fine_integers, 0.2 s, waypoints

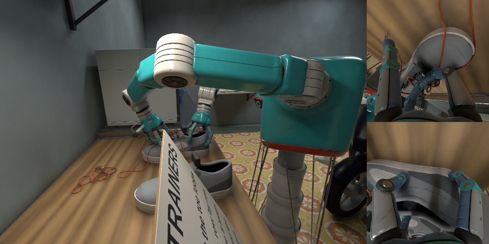R 369 172 53, 9 39 -92, -99 15 -3, 91, tips 0 -57 123, 59 0 123, 0 48 123, -54 0 123. L 479 269 71, -30 -28 -91, 71 57 -41, 0, tips 0 2 111, 82 0 119, 0 -5 112, -85 0 118. Base. Camera 100 817 364, 43 -85 -30, -89 -45 -3
36929,17239,5340,-18198,21131,3463,9135,0,-5683,12282,5864,0,12317,0,4792,12308,-5372,0,12317,47852,26855,7071,-12591,-26490,5804,0,0,168,11102,8212,0,11931,0,-479,11167,-8462,0,11757,0,0,0

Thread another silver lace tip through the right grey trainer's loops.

37028,17306,5291,-18039,21272,3542,7725,0,-1776,11584,1160,-1200,11519,-400,1398,11413,-561,-1300,10919,47537,27204,7030,-12577,-26477,5791,15,0,-1565,9371,8534,0,11689,0,2117,8283,-7924,0,12068,0,6,-11
